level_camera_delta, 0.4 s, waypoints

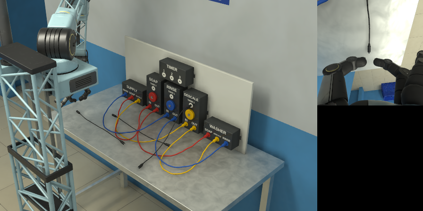R -490 1292 2413, -12 99 6, -81 -7 -58, 17, tips 0 -21 158, 30 125 157, 0 19 160, -30 125 157. Camera 1382, 0 48 88, 100 0 0

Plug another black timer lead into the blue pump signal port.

R506588488501499501501t500499499i500499500m500500500r500500500
